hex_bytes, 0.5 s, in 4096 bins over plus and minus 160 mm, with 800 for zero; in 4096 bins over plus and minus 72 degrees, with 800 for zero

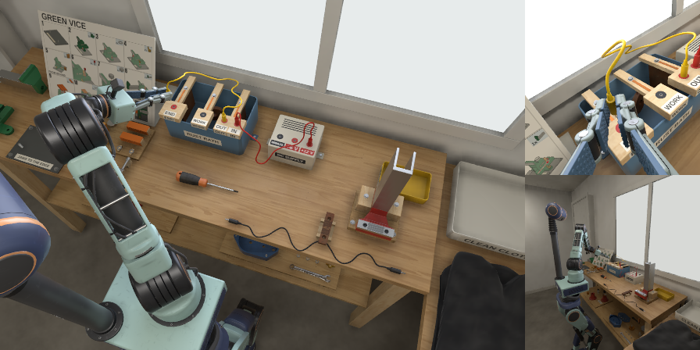R -305 888 777, 67 44 59, 66 0 -75, 12. Base. Camera 1091, -1 87 49, 100 1 0

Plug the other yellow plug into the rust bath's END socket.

6EB80C8A8800800800FFF800800800
